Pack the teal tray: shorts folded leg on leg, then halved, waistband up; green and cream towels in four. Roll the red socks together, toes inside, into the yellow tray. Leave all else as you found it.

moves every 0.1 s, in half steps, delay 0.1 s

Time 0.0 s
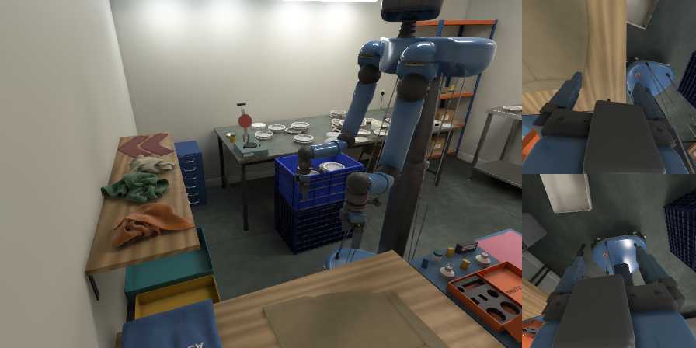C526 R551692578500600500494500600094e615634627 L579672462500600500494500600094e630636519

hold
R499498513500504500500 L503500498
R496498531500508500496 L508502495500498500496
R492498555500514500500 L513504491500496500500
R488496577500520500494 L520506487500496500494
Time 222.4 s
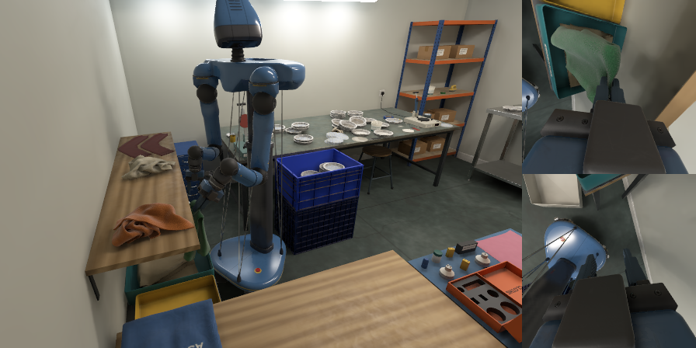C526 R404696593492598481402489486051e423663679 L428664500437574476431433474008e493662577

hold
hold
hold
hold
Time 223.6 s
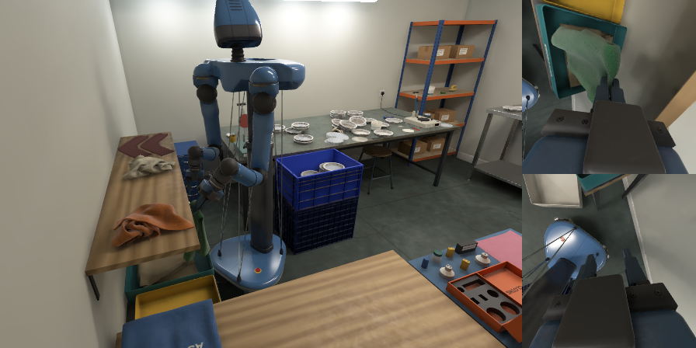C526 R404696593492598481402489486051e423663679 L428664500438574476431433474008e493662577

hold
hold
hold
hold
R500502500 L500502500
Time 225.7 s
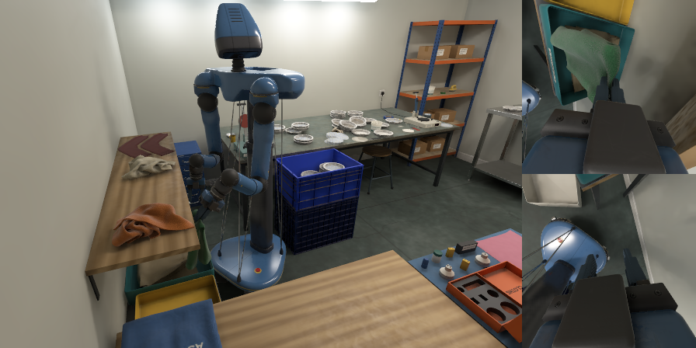C526 R404708593492598481402489486051e423675679 L428676500438574476431433474008e493674577

hold
L492504498
L482512497
L471518495
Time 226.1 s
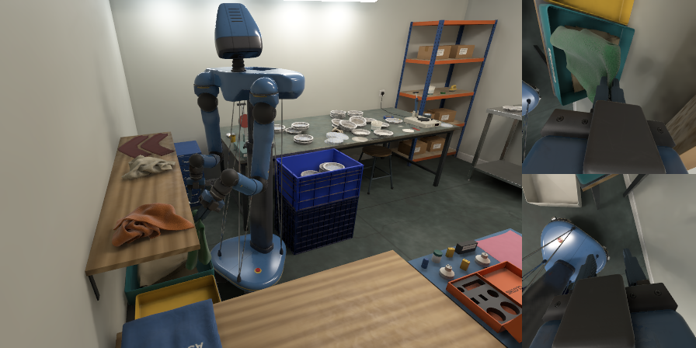C526 R404708593492598481402489486051e423675679 L427677500438574476431433474008e493674577

L464524492
L463528490
L466530491
L467532490501502502500
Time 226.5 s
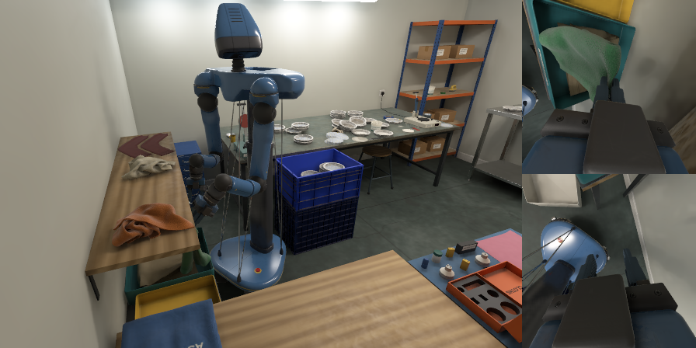C526 R404708593492598481402489486051e423675679 L420682499438574476430433474008e491673576

L470534491
L473534491
L472534490499498503500
L469534489
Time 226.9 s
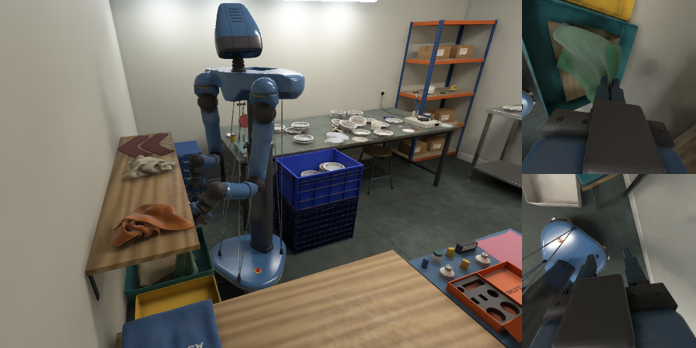C526 R404708593492598481402489486051e423675679 L413690496437574477430433474008e489673574

L469532489
L467530490498500501500
L466528488
L463526486499500503500
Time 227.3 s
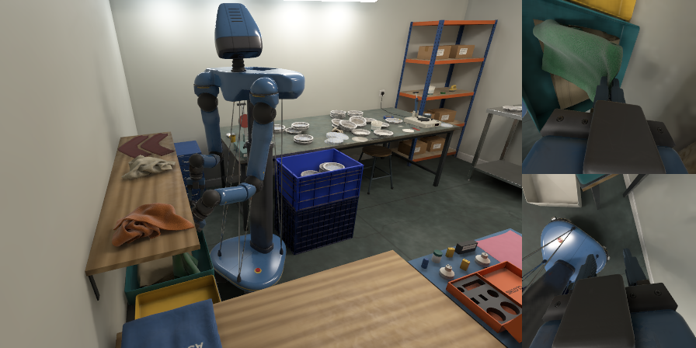C526 R404708593492598481402489486051e423675679 L406697494436573476431432474008e486672573

L463524486
L463522486
L461518487
L467514490
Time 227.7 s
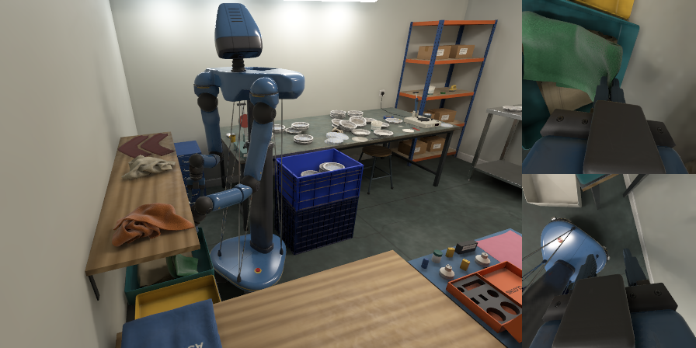C526 R404708593492598481402489486051e423675679 L397703490435573476432431475008e482670569

L478510492
L491504497499498503500
L497500499
hold
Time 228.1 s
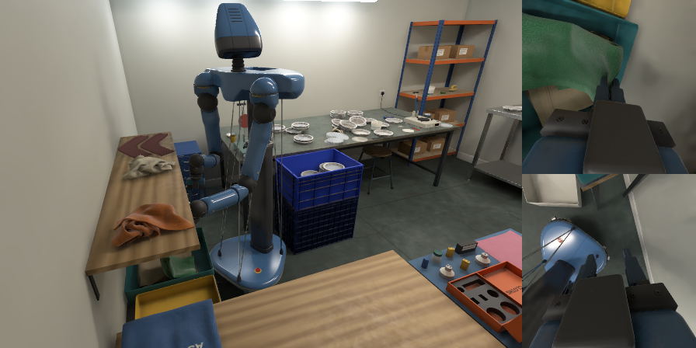C526 R404708593492598481402489486051e423675679 L392706488435572476433431474008e479668566

hold
hold
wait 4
R500502500 L501502502
R500514500e500514500 L501514502e500514500
